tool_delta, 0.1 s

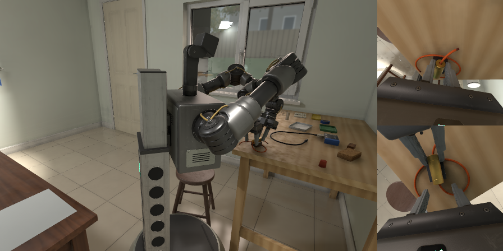R 358 422 1000, 21 97 15, 56 0 -83, 56. L 423 420 1043, -32 92 -22, 56 0 -83, 25. Base. Camera 459, 1 32 95, 100 -3 0

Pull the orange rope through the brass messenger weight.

R499500499500500500500 L500500500500500500476 B500500500
